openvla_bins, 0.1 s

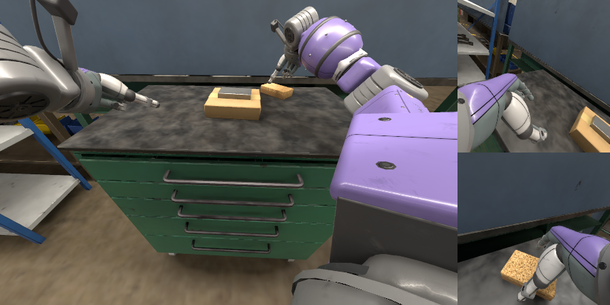R 210 -316 649, -30 48 82, 73 -44 53, 63, tips 15 -6 125, 14 99 125, 6 44 74, -10 41 66. L -197 -120 347, 48 1 88, 82 35 -45, 44, tips 15 -6 124, 15 -87 125, 6 -44 74, -10 -40 66. Camera 1223, 0 -77 -64

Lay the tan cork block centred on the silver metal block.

130 131 132 127 130 129 166 128 128 128 128 128 128 128 128 128 128 128 128 128 128 128 128 128 128 116 128 128 128 128 128 128 128 128 128 128 128 128
